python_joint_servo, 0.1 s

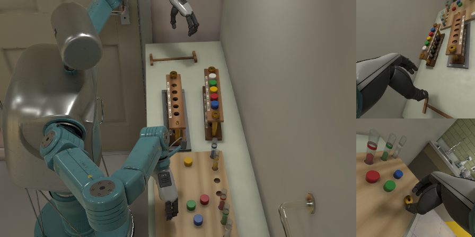R joints 142 60 -127 138 82 -108 151, 396 -346 55, 0 0 -100, 17 -99 0, 37, tips 15 21 125, 21 73 125, 4 73 126. L joints 124 75 -80 100 109 -83 -10, 497 356 212, -1 0 -100, -76 65 1, 64, tips 15 -7 124, 21 -86 125, 4 -86 125. Torso joints 191. Base. Camera 367 -965 1066, 6 70 -72, 100 -8 0
right.servo_j([2.474, 1.046, -2.222, 2.414, 1.439, -1.878, 2.635])
right.gripper.move(0.037)
right.move_thumb(0.015, 0.021, 0.125)
right.move_index(0.021, 0.073, 0.125)
right.move_middle(0.004, 0.073, 0.126)
left.servo_j([2.166, 1.306, -1.388, 1.741, 1.898, -1.443, -0.182])
left.gripper.move(0.064)
left.move_thumb(0.015, -0.007, 0.124)
left.move_index(0.021, -0.086, 0.125)
left.move_middle(0.004, -0.086, 0.125)
torso.move(0.191)
base.move(0.000, 0.000, 0.000)

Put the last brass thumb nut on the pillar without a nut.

right.servo_j([2.440, 1.039, -2.233, 2.413, 1.408, -1.860, 2.653])
right.gripper.move(0.033)
right.move_thumb(0.015, 0.025, 0.125)
right.move_index(0.021, 0.070, 0.125)
right.move_middle(0.004, 0.069, 0.126)
left.servo_j([2.203, 1.263, -1.358, 1.724, 1.905, -1.494, -0.136])
left.gripper.move(0.046)
left.move_thumb(0.016, -0.019, 0.124)
left.move_index(0.021, -0.075, 0.125)
left.move_middle(0.004, -0.075, 0.125)
